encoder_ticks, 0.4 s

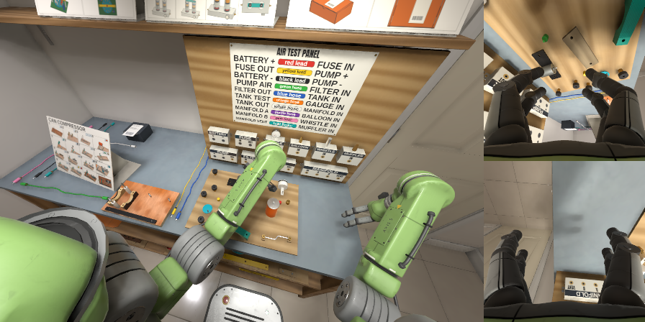R joints 25 -19 73 71 106 163 -13, 447 -369 149, 11 -5 -99, -8 99 -6, 126, tips 18 -74 147, 18 74 147, -18 74 147, -18 -74 147. L joints -26 -17 86 46 36 -146 50, 498 88 159, 18 30 -94, -90 44 -4, 63, tips 19 40 146, 18 -39 147, -18 -39 147, -18 40 146. Torso joints 758. Base. Camera 110 17 744, 65 15 -74, 23 -97 0
2333,1831,2875,2859,3256,3905,1895,126,18,-74,147,18,74,147,-18,74,147,-18,-74,147,1749,1856,3029,2571,2461,392,2616,63,19,40,146,18,-39,147,-18,-39,147,-18,40,146,758,0,0,2048

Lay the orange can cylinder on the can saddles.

2333,1830,2879,2857,3255,3907,1893,126,18,-74,147,18,74,147,-18,74,147,-18,-74,147,1590,2000,2953,2454,2430,373,2716,63,19,39,146,18,-40,147,-18,-39,147,-18,39,147,757,0,0,2048
